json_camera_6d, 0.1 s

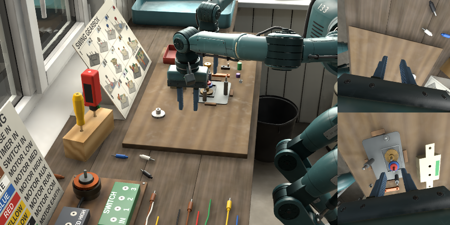R 136 -148 1862, 3 85 53, -98 -7 17, 38. L 58 -20 1580, 4 85 53, -98 -6 17, 32. Base. Camera 973, -2 -84 -54
{"right": {"position": [0.136, -0.148, 1.862], "rotation": [-0.183, 0.528, -0.829, -0.983, -0.073, 0.170], "gripper": 0.038}, "left": {"position": [0.058, -0.020, 1.580], "rotation": [-0.180, 0.526, -0.831, -0.983, -0.065, 0.173], "gripper": 0.032}, "base": [0.000, 0.000, 0.000]}

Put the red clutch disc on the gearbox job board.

{"right": {"position": [0.136, -0.139, 1.868], "rotation": [-0.183, 0.527, -0.830, -0.983, -0.075, 0.169], "gripper": 0.038}, "left": {"position": [0.057, -0.020, 1.580], "rotation": [-0.180, 0.526, -0.831, -0.983, -0.065, 0.172], "gripper": 0.032}, "base": [0.000, 0.000, 0.000]}
